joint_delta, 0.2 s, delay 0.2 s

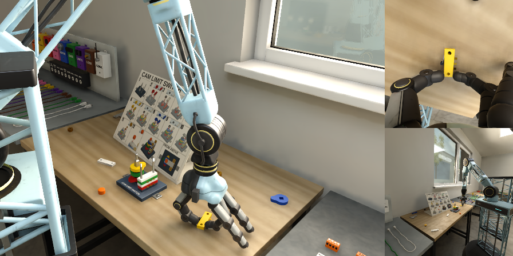R joints 78 37 -19 129 39 19 6, 23 -486 10, 0 0 -100, -72 -69 0, 17, tips 0 -22 158, 30 124 158, 0 19 160, -30 124 157. Torso joints 550. Camera -610 -166 636, 83 -37 -43, -39 -92 3

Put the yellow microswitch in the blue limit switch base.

R503501503500502497498493t500503499i500496503m500494498r500496504
